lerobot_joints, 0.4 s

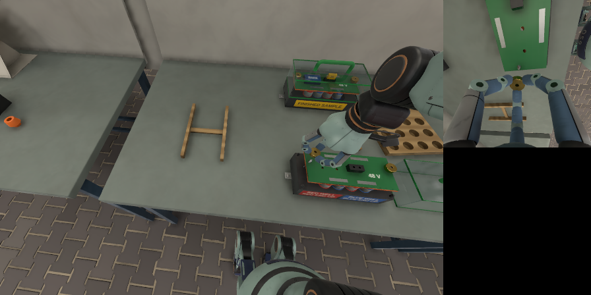R joints 5 -16 127 7 53 -151, 304 -7 1005, 10 7 -99, -79 61 -4, 20, tips 0 -17 146, 15 10 146, -17 10 146. Torso joints 184. Base. Camera 44 218 1417, 50 6 -86, 12 -99 0
{"j1.pos": 5.1, "j2.pos": -15.8, "j3.pos": 127.1, "j4.pos": 6.9, "j5.pos": 52.8, "j6.pos": -151.2, "grip.pos": 14, "thumb_x.pos": 0.0, "thumb_y.pos": -17.0, "thumb_z.pos": 146.1, "index_x.pos": 15.5, "index_y.pos": 9.5, "index_z.pos": 145.5, "middle_x.pos": -16.6, "middle_y.pos": 9.5, "middle_z.pos": 145.9, "t1.pos": 183.5, "forward.pos": 0.0, "left.pos": 0.0, "turn_left.pos": 0.0}

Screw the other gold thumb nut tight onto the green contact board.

{"j1.pos": 5.7, "j2.pos": -15.0, "j3.pos": 127.6, "j4.pos": 7.1, "j5.pos": 51.9, "j6.pos": -152.0, "grip.pos": 4, "thumb_x.pos": 0.0, "thumb_y.pos": -3.2, "thumb_z.pos": 139.2, "index_x.pos": -1.0, "index_y.pos": -0.5, "index_z.pos": 135.8, "middle_x.pos": 0.5, "middle_y.pos": -1.3, "middle_z.pos": 136.0, "t1.pos": 183.5, "forward.pos": 0.0, "left.pos": 0.0, "turn_left.pos": 0.0}
